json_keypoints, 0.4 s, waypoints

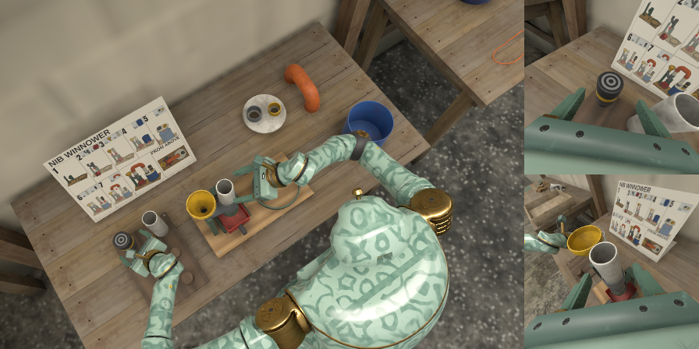R 463 118 316, 43 68 -59, 84 -54 -1, 72. L 544 474 129, 74 30 -60, 39 -92 2, 90. Base. Camera 111 283 1495, 27 -19 -94, -57 -82 0
{"right": {"points": [410.7, 36.4, 386.8, 423.8, 143.0, 316.1, 501.5, 92.9, 315.4]}, "left": {"points": [455.1, 437.2, 201.0, 565.6, 423.1, 130.0, 522.4, 524.4, 128.2]}, "base": [0.0, 0.0, 0.000]}

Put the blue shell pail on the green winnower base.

{"right": {"points": [390.6, -30.8, 370.1, 439.8, 59.6, 295.6, 490.2, -7.2, 294.9]}, "left": {"points": [454.3, 437.3, 200.7, 564.7, 423.3, 129.6, 521.5, 524.6, 127.9]}}
